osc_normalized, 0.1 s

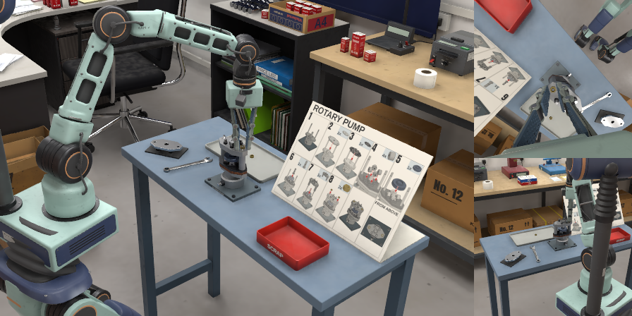R 460 -253 173, 0 0 -100, -71 71 0, 20. Base. Camera -782 -1147 981, 70 52 -49, 60 -80 2

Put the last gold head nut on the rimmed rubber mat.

[-0.002, -0.004, 0.001, 0.001, 0.000, -0.347, 0.72, 0.000, 0.000, 0.000]
